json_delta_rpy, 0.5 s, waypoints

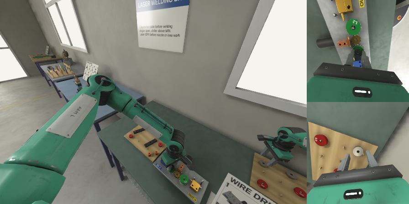R 650 -513 64, 0 1 -100, 100 5 0, 51. L 455 7 90, -1 -1 -100, -68 74 0, 22. Base. Camera 143 21 688, 81 22 -55, 26 -96 0

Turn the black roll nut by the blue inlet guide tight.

{"right": {"position": {"x": -0.1, "y": 0.2, "z": 0.1}}, "left": {"position": {"x": -1.3, "y": 0.4, "z": 0.2}, "rotation": {"roll": 0.1, "pitch": -0.8, "yaw": -58.1}, "grip": 0.12}, "base": {"forward": 0.0, "left": 0.2, "turn_left": 0.0}}
